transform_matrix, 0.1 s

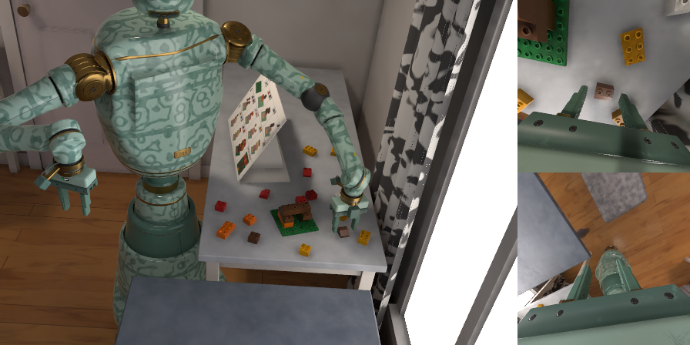R 303 -399 310, 0 0 -100, -81 -59 0, 45. L 526 382 29, -1 0 -100, 35 94 0, 57. Base. Camera 1405 -746 1265, -61 52 -60, 60 80 7
right matrix: 0.590 -0.807 -0.002 0.303 -0.807 -0.590 0.000 -0.399 -0.001 0.001 -1.000 0.310; gripper: 0.045
left matrix: -0.937 0.349 -0.009 0.526 0.349 0.937 0.004 0.382 0.010 0.001 -1.000 0.029; gripper: 0.057
base: 0.000 0.000 0.000

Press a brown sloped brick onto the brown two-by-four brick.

right matrix: 0.590 -0.807 -0.003 0.303 -0.807 -0.590 0.002 -0.399 -0.003 0.001 -1.000 0.310
left matrix: -0.937 0.350 -0.006 0.525 0.350 0.937 0.006 0.382 0.008 0.003 -1.000 0.020
